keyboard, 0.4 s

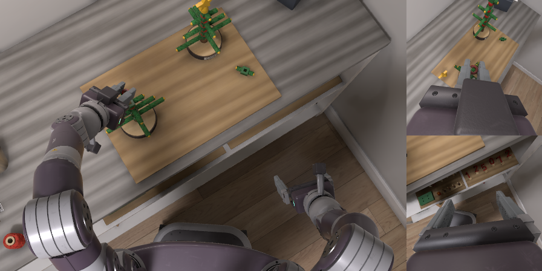R 247 1193 167, -17 80 57, 96 0 29, 94. L -179 1071 354, 37 68 63, 86 0 -50, 20. Base. Camera 2163, 1 97 22, 100 -1 0

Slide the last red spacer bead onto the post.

L> a1 f3 x19
